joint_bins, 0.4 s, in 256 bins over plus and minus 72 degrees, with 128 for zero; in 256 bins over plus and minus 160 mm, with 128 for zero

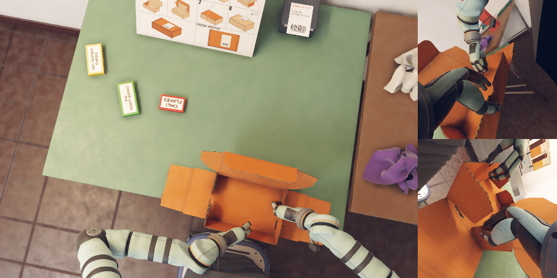R joints 27 48 -57 107 67 -46 -29, 380 -118 818, 31 -1 -95, 4 100 1, 0, tips 15 38 101, 19 48 104, 4 48 104. L joints 31 40 -80 125 11 -62 72, 274 7 844, 14 -16 -98, -65 73 -21, 40, tips 13 -13 104, 18 -66 105, 3 -65 105. Torso joints 327. Base. Camera 313 107 2160, 18 4 -98, 19 -98 0

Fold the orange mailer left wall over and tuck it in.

128 128 128 128 128 128 128 0 128 128 128 128 128 128 128 128 128 134 129 129 127 134 129 129 126 128 128 128 128 128 128 128 128 128 128 128 128 128
